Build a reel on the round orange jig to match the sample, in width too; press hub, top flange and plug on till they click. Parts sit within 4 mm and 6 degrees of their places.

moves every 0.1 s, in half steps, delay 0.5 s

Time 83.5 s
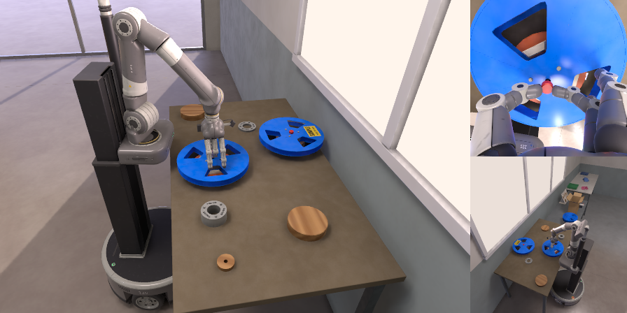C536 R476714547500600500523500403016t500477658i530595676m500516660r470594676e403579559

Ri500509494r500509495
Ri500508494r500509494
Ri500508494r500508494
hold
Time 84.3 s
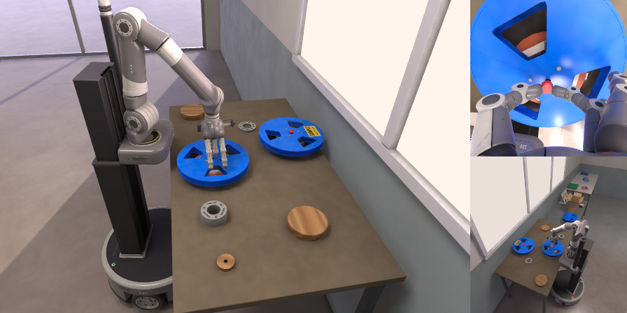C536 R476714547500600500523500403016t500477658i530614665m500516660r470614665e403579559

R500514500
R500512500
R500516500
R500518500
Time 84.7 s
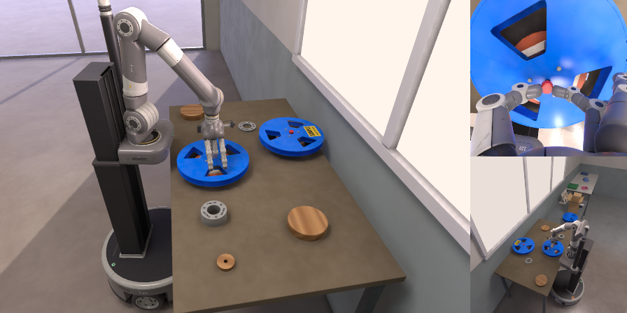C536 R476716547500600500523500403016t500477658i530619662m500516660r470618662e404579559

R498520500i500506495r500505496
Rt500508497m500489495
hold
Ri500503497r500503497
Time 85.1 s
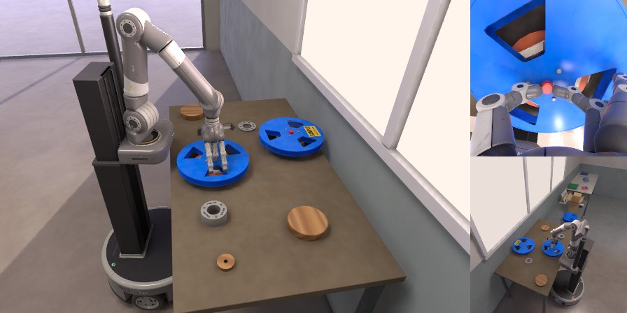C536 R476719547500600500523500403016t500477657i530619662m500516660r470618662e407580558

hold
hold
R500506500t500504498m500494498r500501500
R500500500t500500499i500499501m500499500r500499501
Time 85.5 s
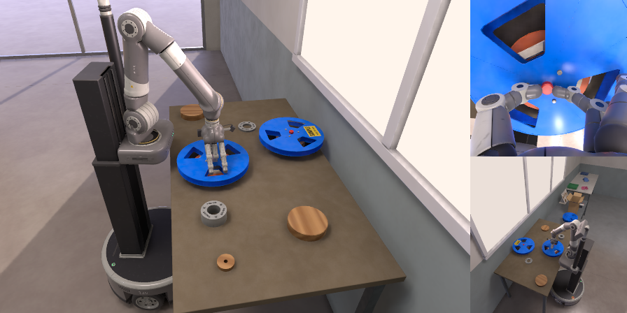C536 R476720547500600500523500403016t500477657i530624658m500516659r470622659e408580558

R500496500t500498500m500501500
R500490500t500497500m500503500
R500480500t500495500m500505500
R500468500t500490500m500512500
R500444500t500486506m500519507r500501500
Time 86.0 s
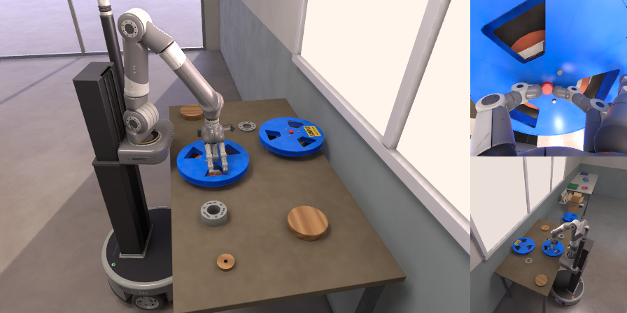C536 R476720547500600500523500403016t500477657i530626656m500516659r470626656e408580558

R500420500t500485510m500519510
R500406500e437500531
R500404498
R500420498t500498502
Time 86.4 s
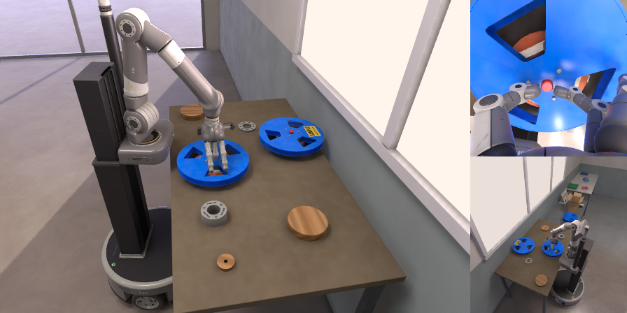C536 R476717547500600500523500403023t500473657i530625657m500520659r470623658e406580558

R500446500
R500474500
R502492500r500500499
hold
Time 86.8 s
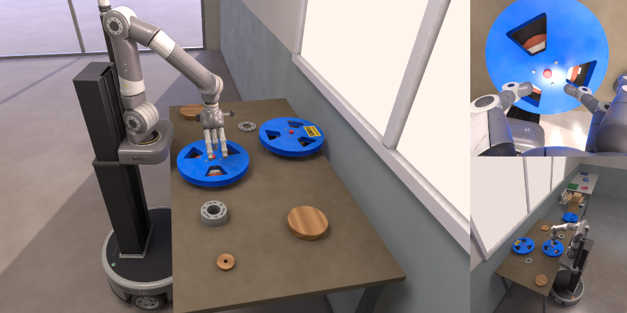C536 R476699547501600500523499403058t500458666i530625657m500540669r470625657e394579563

Rr500501499
Rr500503497
Rr500503497
Rr500505496
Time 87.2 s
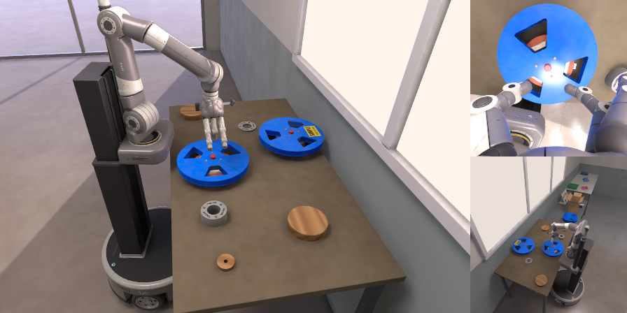C536 R476689547500600500523500403060t500457668i530625657m500540669r470624657e387580566

Rr500503497
hold
Rr500504496
Rr500503497
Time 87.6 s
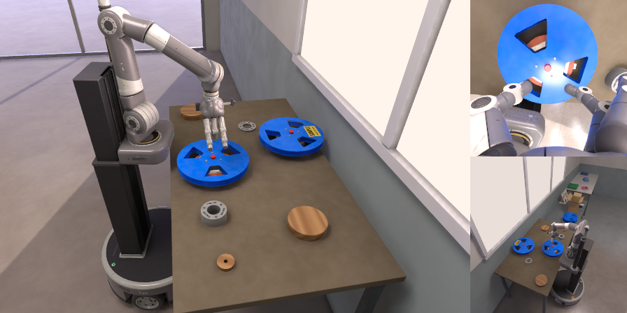C536 R476689547500600500523500403060t500457667i530625657m500540669r470621660e388580566

hold
hold
Rr500503497
hold
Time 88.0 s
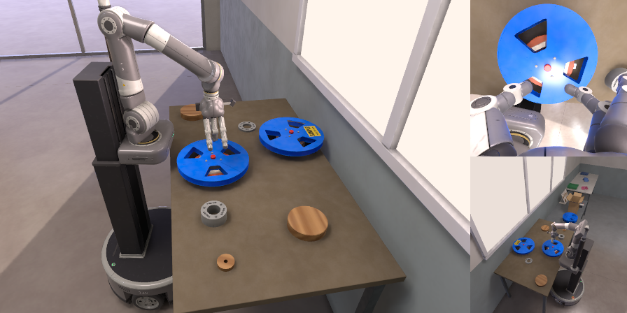C536 R476689547500600500523500403059t500457667i530625657m500540669r470620661e388580566

Rr500503497
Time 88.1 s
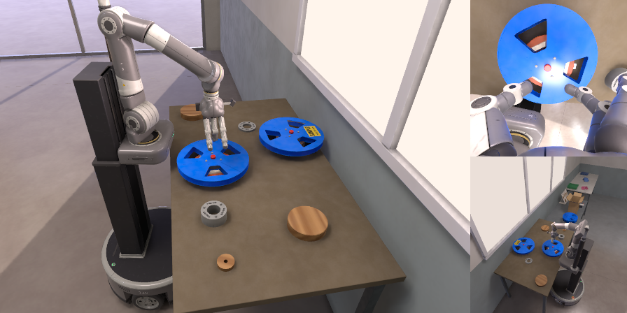C536 R476689547500600500523500403059t500457667i530625657m500540669r470620661e388580566

Rr500506494
done
